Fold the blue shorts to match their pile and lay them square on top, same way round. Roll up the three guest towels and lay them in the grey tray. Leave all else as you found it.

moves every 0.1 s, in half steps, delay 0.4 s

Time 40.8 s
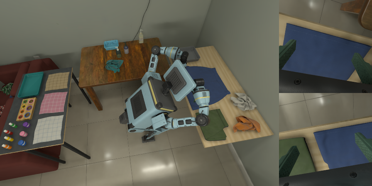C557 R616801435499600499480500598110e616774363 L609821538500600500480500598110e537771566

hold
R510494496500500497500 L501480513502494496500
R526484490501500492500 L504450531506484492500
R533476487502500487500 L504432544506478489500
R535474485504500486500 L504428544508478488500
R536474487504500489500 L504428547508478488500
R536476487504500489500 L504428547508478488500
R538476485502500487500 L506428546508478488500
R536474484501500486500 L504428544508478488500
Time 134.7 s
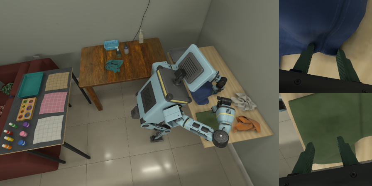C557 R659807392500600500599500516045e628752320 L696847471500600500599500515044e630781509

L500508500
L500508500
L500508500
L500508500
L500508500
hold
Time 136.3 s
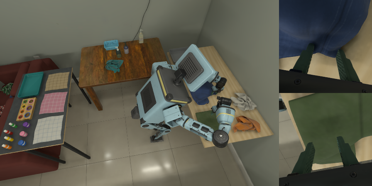C557 R659807392500600500599500515045e628752320 L696849471500600500599500515045e630783509

hold
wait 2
L500506500500500500493
hold
L501508501
hold
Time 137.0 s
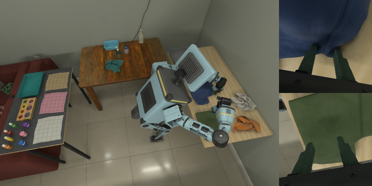C557 R659807392500600500599500516045e628752320 L696849471500600500599500515034e630783509

L500508500501500499494
hold
L501508501500500500500
hold
L501508501500500500494
hold
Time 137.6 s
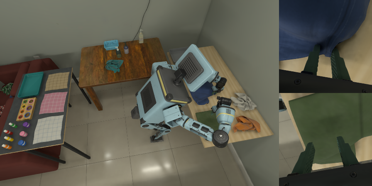C557 R659807392500600500599500516045e628752320 L696849471500600500599500515022e630783509

hold
hold
L501508501500500500493
hold
hold
L500508500
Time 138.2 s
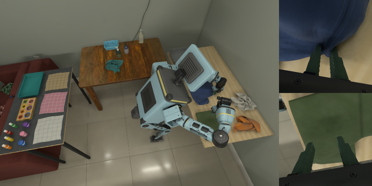C557 R659807392500600500599500516045e628752320 L696849471500600500599500515018e630783509

L500508500500500500494
L501508501500500500494
hold
hold
hold
hold
